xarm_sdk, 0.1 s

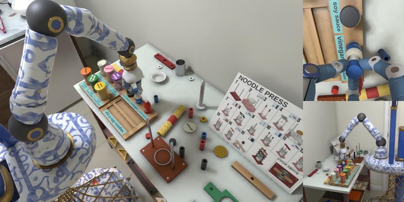R 491 53 129, 1 -1 -100, 82 -57 1, 18, tips 0 -16 145, 16 9 146, -15 8 146. Base. Camera 167 -579 878, 34 54 -77, 77 -63 -10
arm.set_servo_cartesian([491.4, 53.4, 128.7, 179.5, 0.2, 55.2])
arm.set_gripper_position(109)
arm.move_thumb(0.0, -16.2, 145.2)
arm.move_index(15.9, 8.9, 145.6)
arm.move_middle(-14.5, 8.5, 145.6)
base.move(0.0, 0.0, 0.0)

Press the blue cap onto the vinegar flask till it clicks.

arm.set_servo_cartesian([491.5, 53.5, 117.5, 179.4, 0.1, 55.2])
arm.set_gripper_position(21)
arm.move_thumb(0.0, 5.3, 132.6)
arm.move_index(-11.9, -7.0, 125.2)
arm.move_middle(13.3, -7.8, 125.6)
base.move(-0.1, 0.1, 0.0)
